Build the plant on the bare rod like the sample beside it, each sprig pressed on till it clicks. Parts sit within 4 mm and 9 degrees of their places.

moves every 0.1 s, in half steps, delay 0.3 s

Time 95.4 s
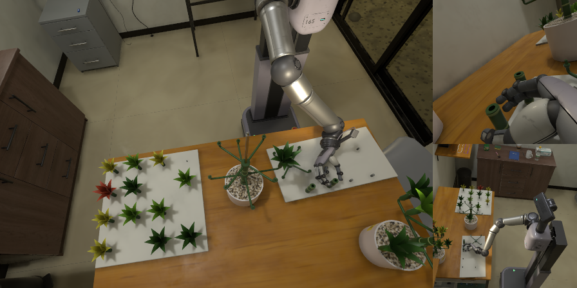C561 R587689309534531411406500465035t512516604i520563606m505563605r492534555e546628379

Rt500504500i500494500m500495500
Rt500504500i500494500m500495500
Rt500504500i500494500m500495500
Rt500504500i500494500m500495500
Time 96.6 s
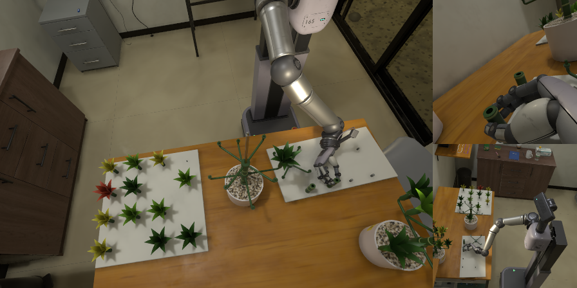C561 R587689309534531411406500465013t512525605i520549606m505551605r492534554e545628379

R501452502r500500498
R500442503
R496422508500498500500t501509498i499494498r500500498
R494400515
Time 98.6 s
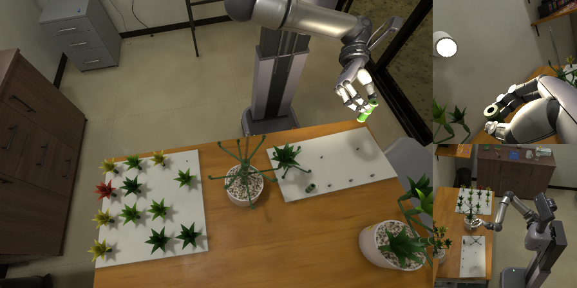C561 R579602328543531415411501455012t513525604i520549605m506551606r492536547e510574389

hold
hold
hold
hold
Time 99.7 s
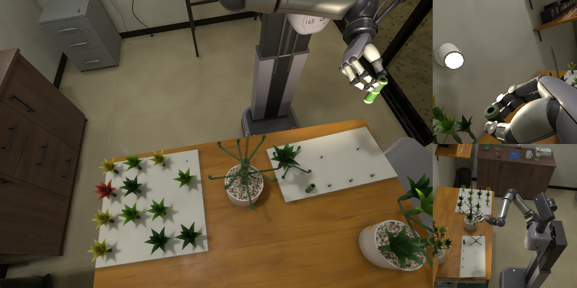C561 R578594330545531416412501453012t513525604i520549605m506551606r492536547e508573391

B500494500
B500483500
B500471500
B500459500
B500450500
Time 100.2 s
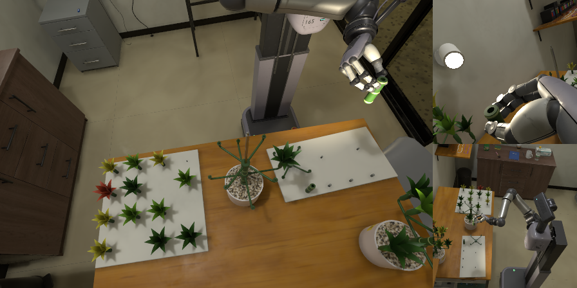C561 R578594330544531416412501453012t513525604i520549605m506551606r492536547e507573391

B500442500
Ri499496499m499496498r500501499 B500436500
B500433500
B501432500
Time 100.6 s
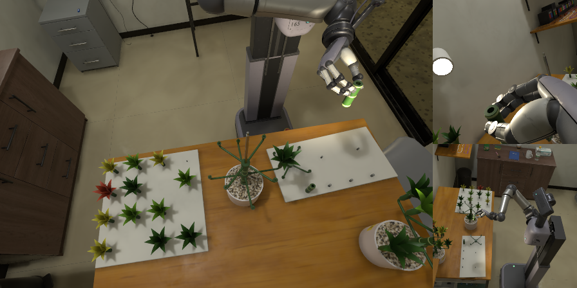C561 R563594328544531416411501453012t513525604i520549605m506551606r492536547e492573389

B501434500
B500437500
B500444500
B500452500
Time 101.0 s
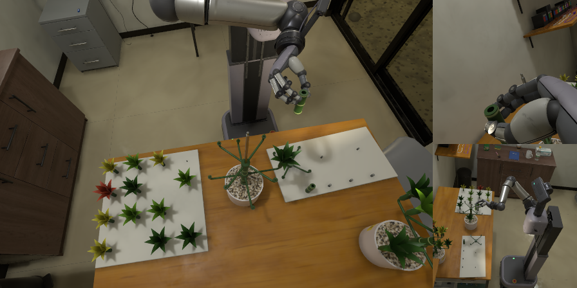C561 R531594324545531416412501453012t513525604i520550606m505551605r492537547e458573384

B500461500
B500472500
B500484500
hold
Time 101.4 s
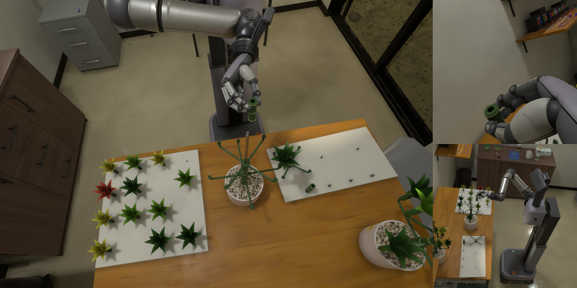C561 R510594321545531416412501453012t513525604i520550606m505551605r492537547e441573381

hold
Rt500509497i499494498
hold
hold
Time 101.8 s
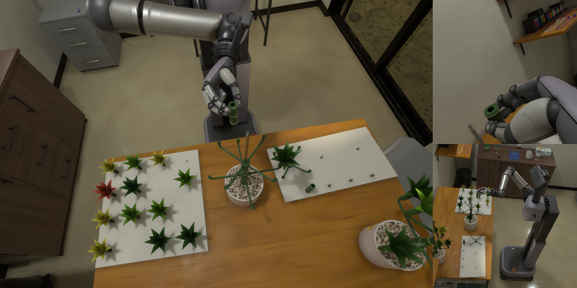C561 R502594320545531416412501453012t513525604i520550606m505551605r492537547e433573380

hold
hold
hold
hold
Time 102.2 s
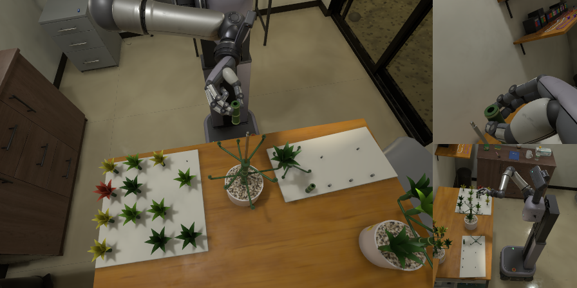C561 R503594320545531416412501453012t513525604i521549606m505551605r492537547e433573380

hold
R494484502503498500500
R488468501506496501500
R485446494507490499500
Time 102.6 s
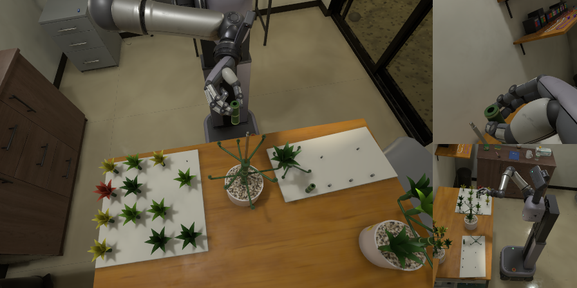C561 R503594320545531416412501453012t513525604i521549606m505551605r492537547e433573380

R489434483507486499500
R501440466506482501500
R517456454506482501500
R525480455504486502500
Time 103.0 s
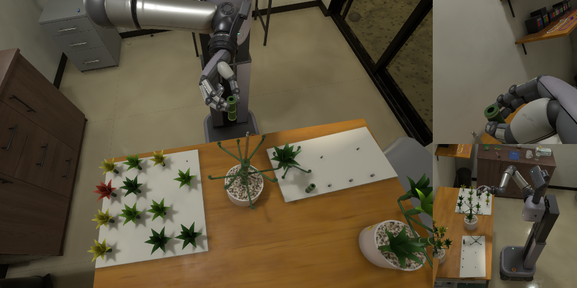C561 R501586319549534419414503449012t513525604i521549606m505551605r492537547e429571384

R527496463503492500500
R517502479
hold
R503500500
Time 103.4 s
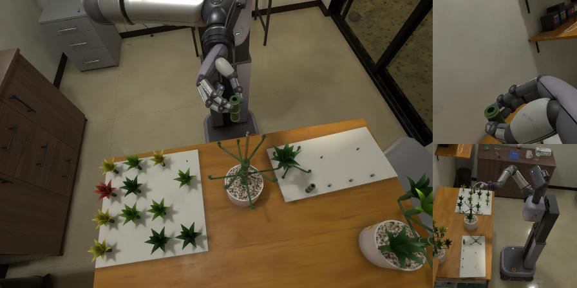C561 R504581311555537425419504442012t513525604i521549606m505551605r492537547e430571383

hold
hold
hold
hold
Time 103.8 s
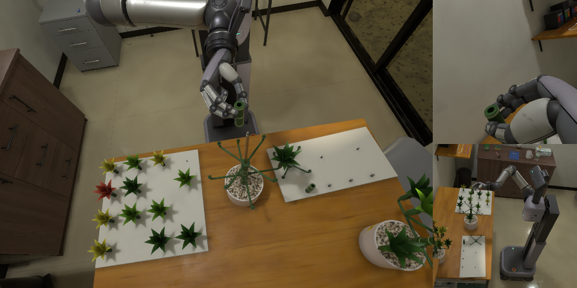C561 R505582310556536425419504442012t513525604i521549606m505551605r492537547e431571383

hold
R504498502
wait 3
R510502497
R518504491498500501500
R523506487
R521508488497500500500
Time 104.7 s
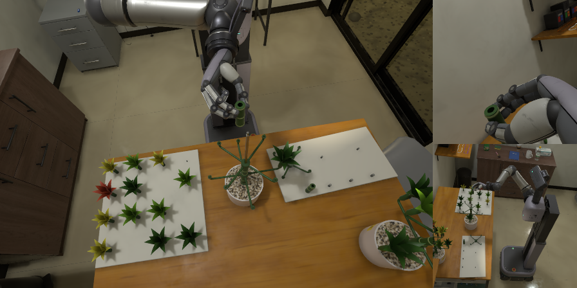C561 R505582310555536425419504442012t513525604i521549606m505551605r492537547e431571383

R517508492497500500500
R512508496
R506508498
R504508499
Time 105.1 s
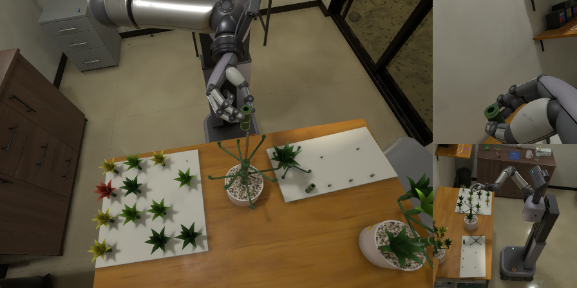C561 R508583308555536425419504442012t513525604i521549606m505551605r492537547e435571381

R504512502
R502514503
R502516503
R501516502
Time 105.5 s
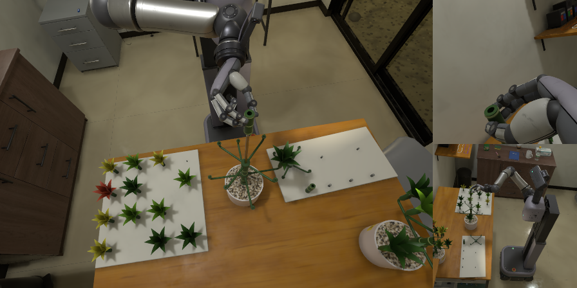C561 R509585307555535425419503442012t513525604i521549606m505551605r492537547e435572380

R501518502
R501518502
hold
hold
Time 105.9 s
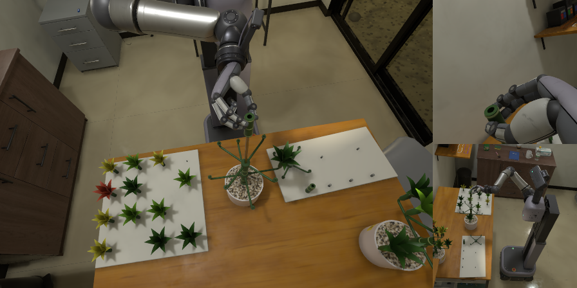C561 R509588307555535425419503442012t513525604i521549606m505551605r492537547e435573379

R502500503
Rt500509498m501496498
hold
R503502500
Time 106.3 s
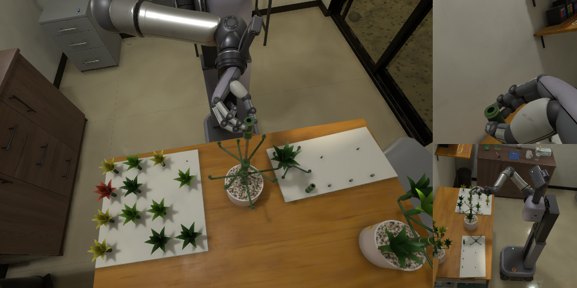C561 R509590307555535425419503442012t513525604i521549606m505551605r492537547e435573379

R502516503
R502536503e498518491
R502564503e494530487
R501584502
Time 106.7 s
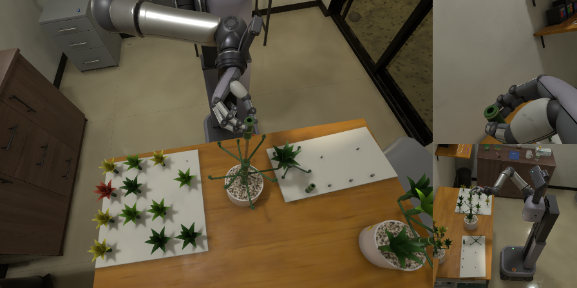C561 R509591307555535425419503442012t512525604i520549606m506550605r492537547e435573379

R501602502
R502608503
R502604503
R502590503
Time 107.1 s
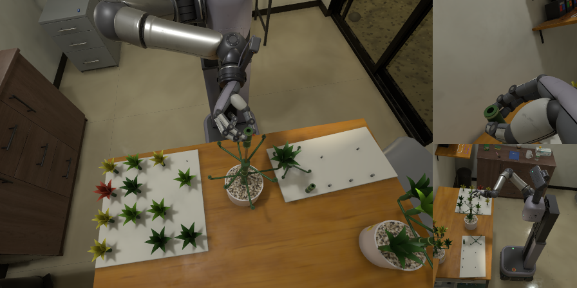C561 R509604307555535425419503442012t512525604i520549606m506551605r492537547e435579376

R502568503
R502546503
R502524503
R502510503
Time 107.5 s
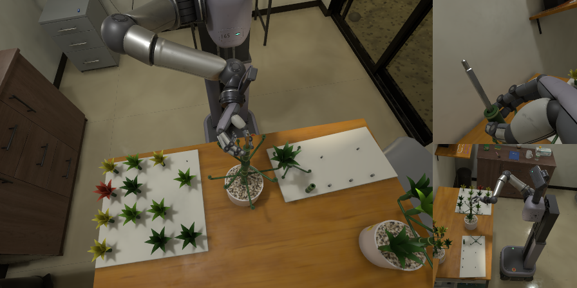C561 R509621307555535425419503442012t512525604i520549606m506551605r492537547e436585373

Rt502510498
hold
hold
Rt500507498i499496499m499497499
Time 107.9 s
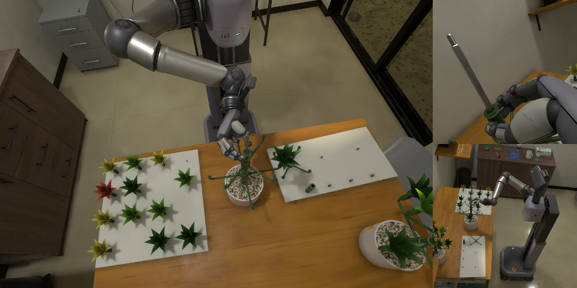C561 R509624307555535425419503442012t512525604i521549606m506551605r492537547e437587372

Rt500502500i500498500m500499500
Rt500499500i500501500m500501500
Rt500498500i500502500m500502500
Rt500497499i500503499m500503499
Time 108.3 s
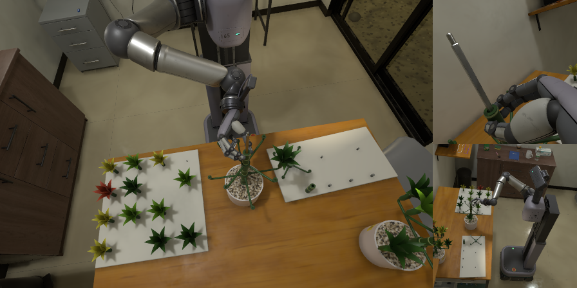C561 R509624307555535425419503442013t513525605i521550606m506551605r492537547e437587372

Rt500496500i500504500m500504500
Rt500497500i500507500m500505500r500499504
Rt500499500r500497505
Ri499503500r500498506
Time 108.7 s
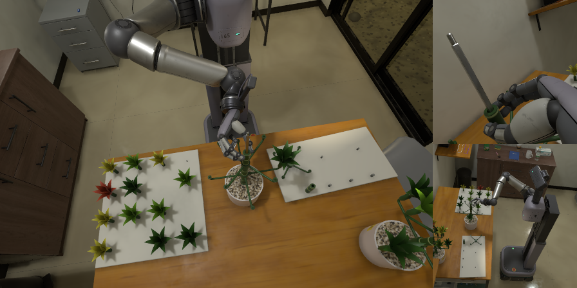C561 R509624307555535425419503442017t513522605i521552605m506553605r492537547e437587372

Rr500499505
R501496504t500498500i499502500m500503500r500500504
R493492513
R480486526
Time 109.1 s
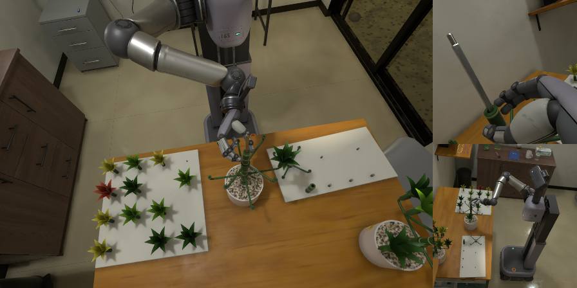C561 R509624307555535425419503442024t513521605i520558606m506558605r492534552e437587372

R458480531501506502500e456496522
R434478529501512502500
R408486522502520503500
R391500517502526503500
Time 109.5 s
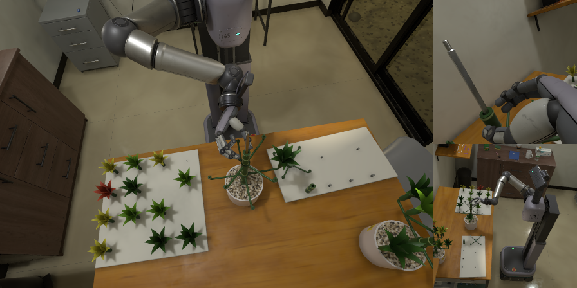C561 R506622310555536424418503442028t513519605i520560606m506560605r492534555e433586374

R390532512504530505500
R400562512507530505500
R419592513507528505500
R434608519505526503500
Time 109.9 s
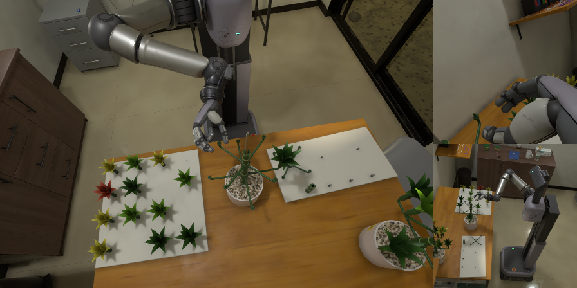C561 R488622313543538418411503454028t513519605i520560606m506560605r492534555e423587381

R447616529505522503500e500552490
R454618541505520503500e500556490
R460616552505518503500
R464614561505518503500
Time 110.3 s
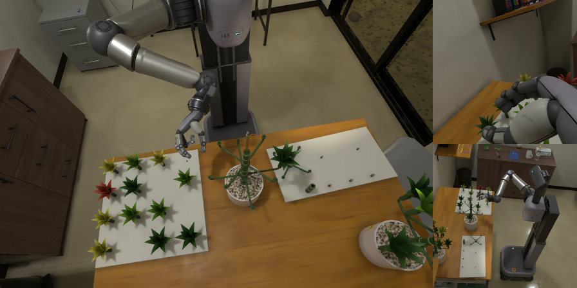C561 R474640316529542414405502469028t513519605i520560606m506560605r492534555e420594381

R465610566507516502500
R464610564508514504500
R462614552510514503500
R462618535507514502500
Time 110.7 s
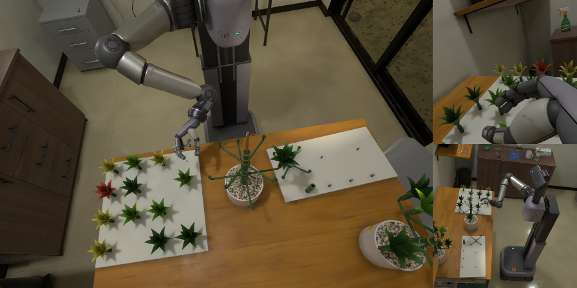C561 R466661326519545413402501480028t513519605i520560606m506560605r492534555e421604379

R469612506506512501500
R478600482504508502500
R488572466
R496546462
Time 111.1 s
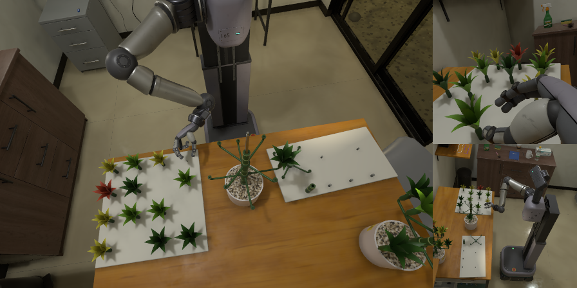C561 R459681332511549413401500488028t513519605i520560606m506560605r492534555e424614378

R502520473
hold
hold
hold
